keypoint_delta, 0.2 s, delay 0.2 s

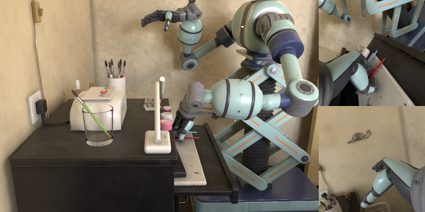R -22 60 1438, -51 53 -68, -86 -30 41, 96, tips 15 -12 123, 21 106 124, 4 106 125, -13 107 122. L 70 430 996, -32 95 3, -10 0 -100, 12, tips 17 -28 106, 17 -67 107, 6 -43 74, -10 -40 66. Camera 439, 0 29 96, 100 0 0

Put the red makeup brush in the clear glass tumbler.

R499500499500501501501501501 L500505500502500505501500493t501496500i500506501m500500500r500500499
